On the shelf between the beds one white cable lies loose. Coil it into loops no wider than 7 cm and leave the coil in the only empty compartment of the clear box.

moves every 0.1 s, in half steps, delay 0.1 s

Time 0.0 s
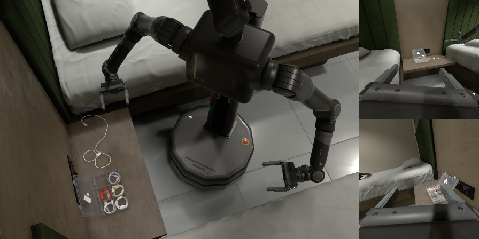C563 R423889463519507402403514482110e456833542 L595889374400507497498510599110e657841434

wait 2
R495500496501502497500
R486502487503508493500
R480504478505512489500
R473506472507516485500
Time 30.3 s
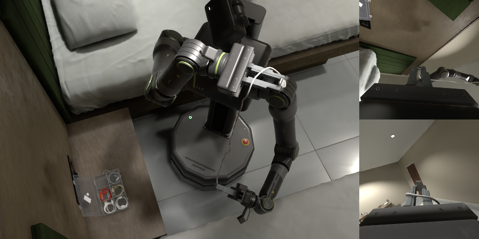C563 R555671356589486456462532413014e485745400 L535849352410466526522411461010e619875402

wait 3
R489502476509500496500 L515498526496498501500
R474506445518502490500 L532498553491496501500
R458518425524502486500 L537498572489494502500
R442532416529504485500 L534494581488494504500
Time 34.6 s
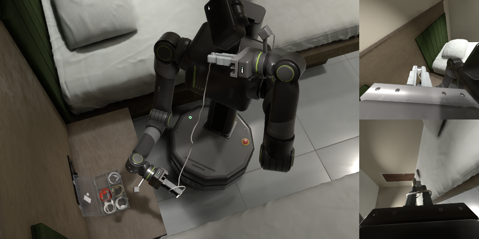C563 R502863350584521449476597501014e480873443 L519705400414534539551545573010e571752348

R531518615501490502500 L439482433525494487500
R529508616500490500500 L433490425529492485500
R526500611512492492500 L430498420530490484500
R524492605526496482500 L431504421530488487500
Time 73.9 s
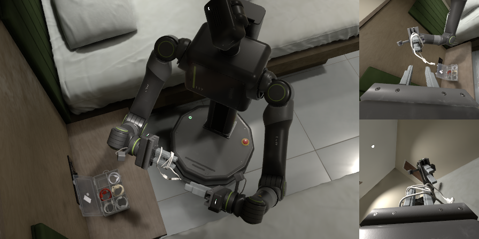C563 R496782351589490455476573436018e453847418 L506789334413525542542582540032e587831346

hold
hold
hold
hold
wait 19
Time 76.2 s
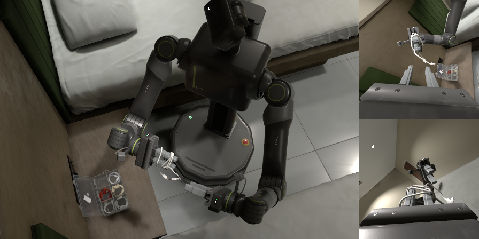C563 R496782351589490455476573436018e453847418 L506789334413525542542582540032e587831346

hold
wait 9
R494530499501510509504
R484562494504524519500
R468588493507534524500
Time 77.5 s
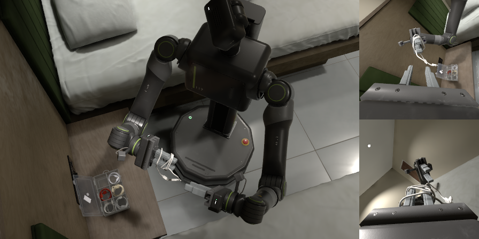C563 R495789350585497448466572440018e453850421 L506789334413525542542582540032e587831346

R457602493510540529500
R446608496512544531500 L499498503
R438604499513546530500
R430600504515546526500
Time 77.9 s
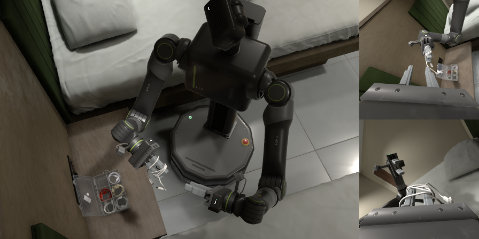C563 R485810348566516427438567459018e455858430 L506789334413525542542582540032e587831346

R426594512517546525500
R422590520519546524500
R419586527518546522500
R416582536518546519500
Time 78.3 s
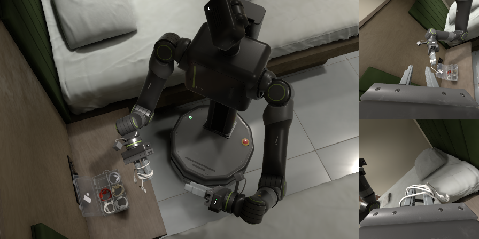C563 R468830351533536413418557492018e458867442 L506789334413525542542582540032e587831346

R416578544518546519500
R416574551520544518500
R418572557521544517500
R419568566521546517500
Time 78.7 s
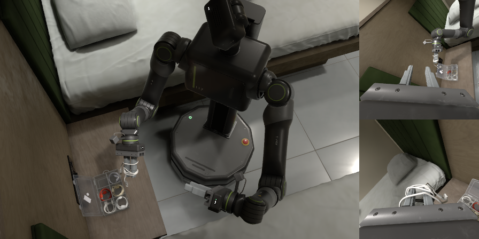C563 R448850363493552415415542533018e463875457 L506789334413525542542582540032e586831346

R424564572520546515500
R427558577518546512500
R431560572516544506500
R442576543517534496500
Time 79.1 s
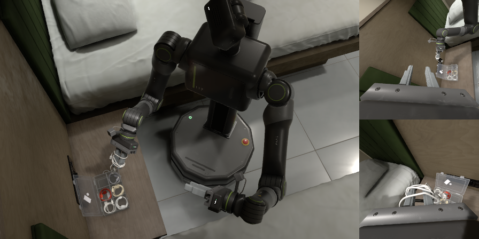C563 R431863378462562431429528565018e468878468 L506789334413525542542582540032e586831346

R454594510520524486500
R460604498520516484500
R461606500521512485500
R463606506521510485500
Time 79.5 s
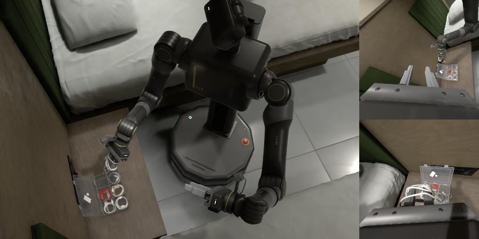C563 R423883380460573445441525577018e467878470 L506789334413525542542582540032e586831346

R465604512521510485500
R465604517522510482500
R468604520521512481500
R468604527518514480500
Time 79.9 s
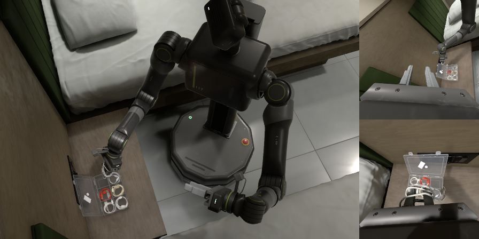C563 R414907382467586462450518585018e462877469 L506789334413525542542582540032e586831346

R472600529518514480500
R476584529515514480500
R483562521510512483500
R492534513
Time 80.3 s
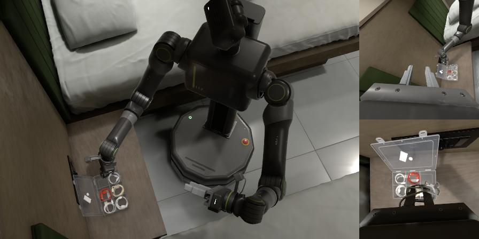C563 R408927388477594476462514591018e456874466 L506789334413525542542582540032e586831346

R499508506501502497500
hold
hold
hold
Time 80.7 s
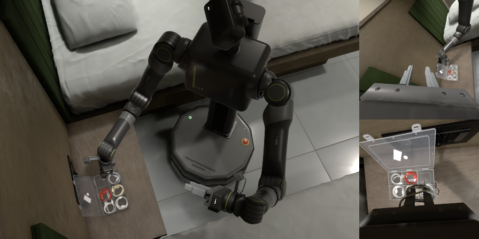C563 R408930389479595477464514592018e454873466 L506789334413525542542582540032e586831346

hold
R502498499
hold
hold
hold
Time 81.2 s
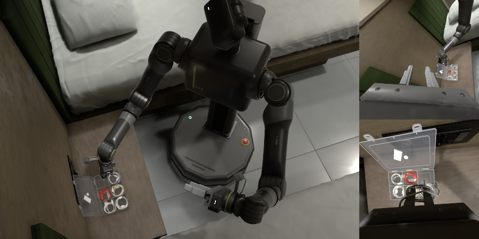C563 R408930388479595477464514592018e454873466 L506789334413525542542582540032e586831346

R494498495500502500500
R488496489500504500500
R484496487500506500500
R484502487499508498500
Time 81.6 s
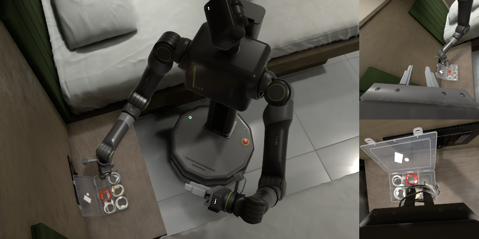C563 R406930387479595478466514593018e453872464 L506789334413525542542582540032e586831346

R489510491497510499500
R495520496496512498500
R496526498498512497500
R497528499498514497500
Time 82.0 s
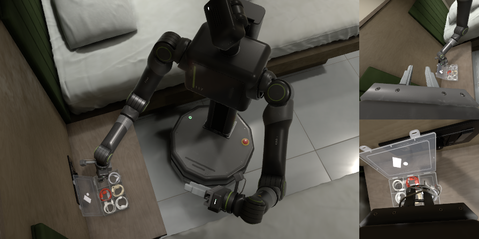C563 R403933385479595478473516595018e452871460 L506789334413525542542582540032e586831346

R496526501495518496500
R494524502494522495500
R491520504494528495500
R492518506494532495500
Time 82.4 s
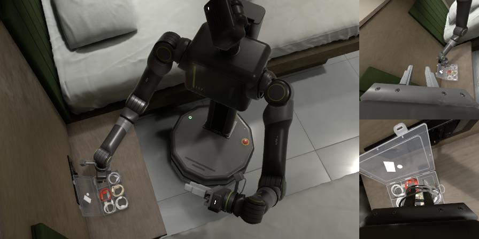C563 R402940385479595478492521597018e451870457 L506789334413525542542582540032e586831346

R492518506493532493500
R493518505493532493500
R493518505493532493500
R496516505493532493500
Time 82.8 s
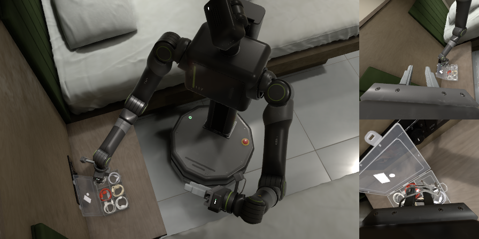C563 R400945385479595478517526595018e451869456 L506789334413525542542582540032e587831346

R498514504493528493500
R499512503494522495500
R499506503496514498500
hold
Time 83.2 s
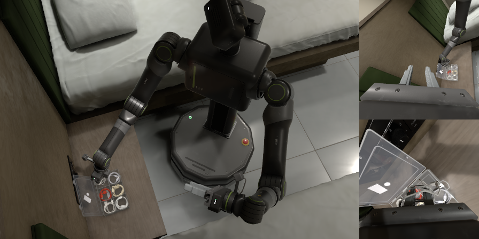C563 R399948386479595478533529590018e450869455 L506789334413525542542582540032e587831346

hold
hold
hold
hold
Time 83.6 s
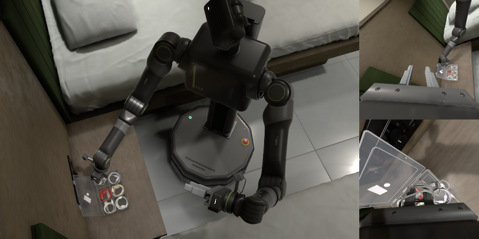C563 R399948386478595478534529589018e450869455 L506789334413525542542582540032e587831346

hold
hold
hold
hold
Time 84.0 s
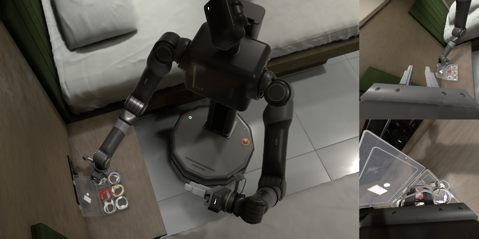C563 R399948386478595478534529590018e450869455 L506789334413525542542582540032e587831346

R503504498498510497500
R505512497497518495500
R504518499498516497500
R504520502499510498500
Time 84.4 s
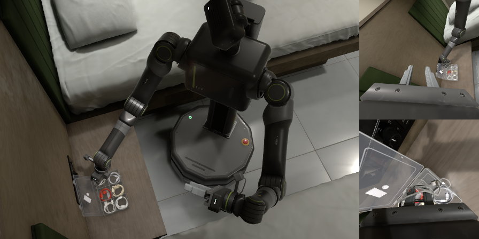C563 R400950385479595478542529586018e450868453 L506789334413525542542582540032e586831346

R502518506499502498500
R502518511500496500500
R502520513501496502500
R502520511501496502500
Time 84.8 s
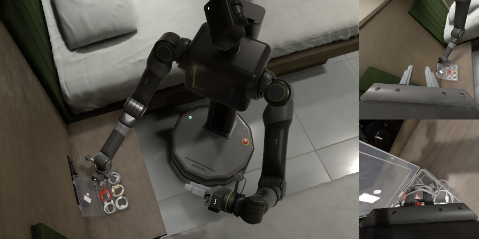C563 R400955387479595478543529586018e450867451 L506789334413525542542582540032e586831346

R502516506501496502500
R501514502500496500500
hold
R502500503
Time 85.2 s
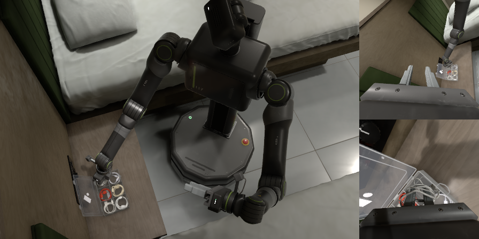C563 R400959388479595478540529587018e450866448 L506789334413525542542582540032e587831346

hold
hold
hold
hold
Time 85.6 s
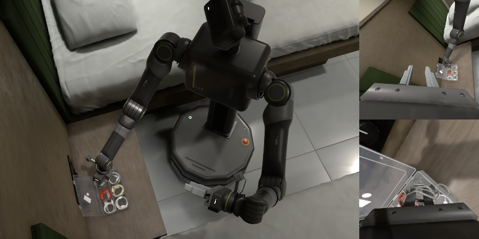C563 R400959388479595478540529587018e450866448 L506789334413525542542582540032e587831346

hold
R502494503
hold
hold
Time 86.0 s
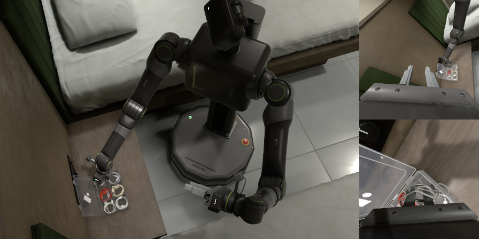C563 R400959388479595478541529587018e450866448 L506789334413525542542582540032e587831346

hold
hold
hold
hold
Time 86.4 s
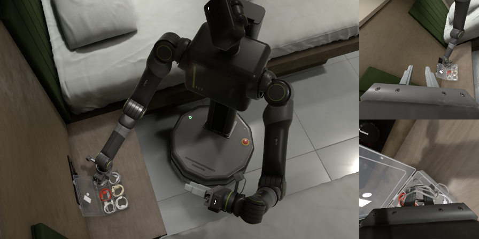C563 R400959388479595478541529587018e450866448 L506789334413525542542582540032e587831346

R501498502499500503491
R501498502499500503491
R504498502500500500491
hold
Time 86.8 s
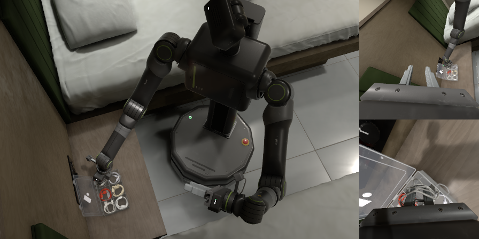C563 R400959388478595478540529587018e450866449 L506789334413525542542582540032e587831346

hold
R501496502500500500497
hold
hold
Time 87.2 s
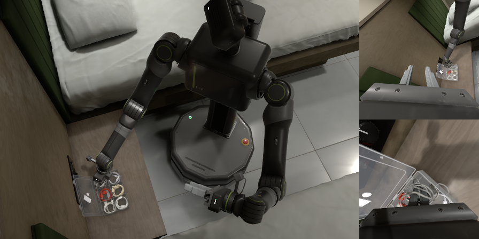C563 R400959388479595478540529587004e450866449 L506789334413525542542582540032e586831346

hold
hold
R501490502
R502480503
R502476503
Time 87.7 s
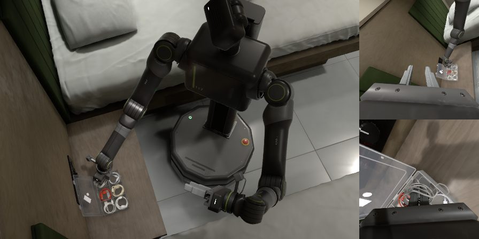C563 R400958388479595478540529587004e450867451 L506789334413525542542582540032e587831346

R501474502
R501474502
R501472502
R501474504
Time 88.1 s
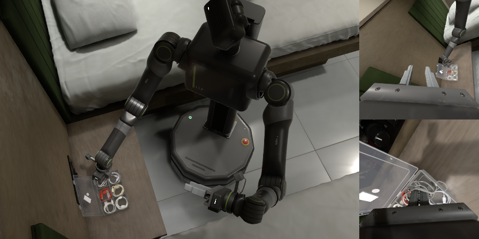C563 R400953388479595478540529587004e451869454 L506789334413525542542582540032e587831346

R501480504
R501488502
hold
hold
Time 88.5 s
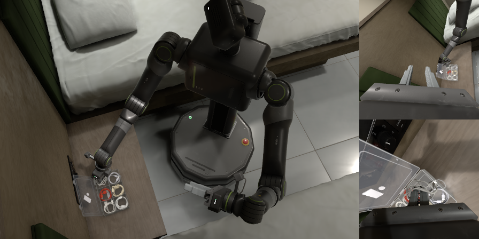C563 R400949388479595478540529587004e451870457 L506789334413525542542582540032e586831346

hold
hold
R500498500
hold
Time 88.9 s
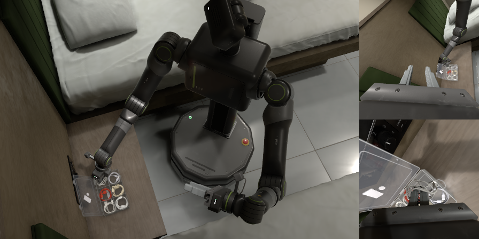C563 R400949388479595478540529587004e451870456 L506789334413525542542582540032e586831346

hold
hold
hold
R501498502498500501521
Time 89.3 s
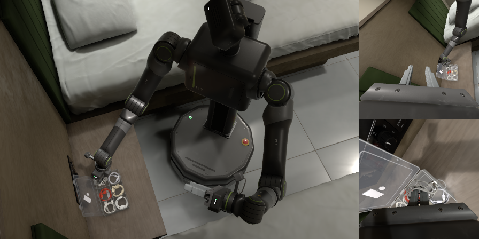C563 R400949388479595478540529587004e451869456 L506789334413525542542582540032e586831346

hold
hold
hold
hold
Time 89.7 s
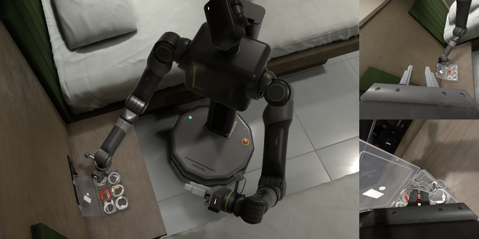C563 R400949388478595478540530587013e451870457 L506789334413525542542582540032e586831346

hold
hold
hold
hold
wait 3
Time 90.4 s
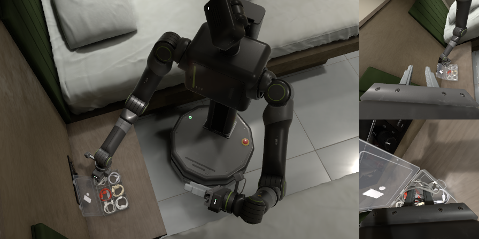C563 R400949388478595478540530587019e451870457 L506789334413525542542582540032e586831346

hold
hold
hold
hold
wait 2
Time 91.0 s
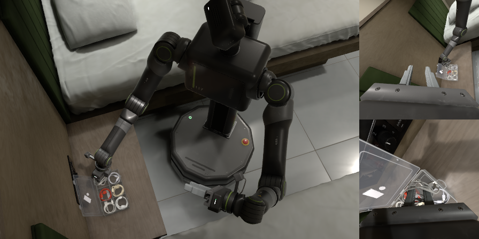C563 R400949388478595478540530587019e451870457 L506789334413525542542582540032e586831346

hold
hold
hold
hold
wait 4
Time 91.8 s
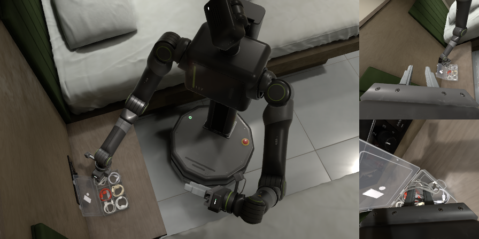C563 R400949388478595478540530587019e451870457 L506789334413525542542582540032e586831346

hold
hold
hold
hold
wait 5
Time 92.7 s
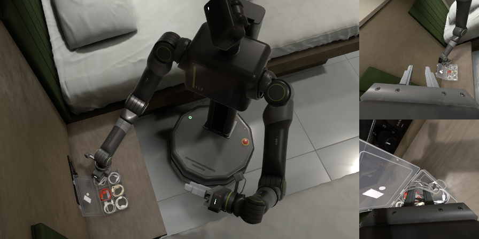C563 R400949388478595478540530587019e451870457 L506789334413525542542582540032e586831346

hold
hold
hold
hold
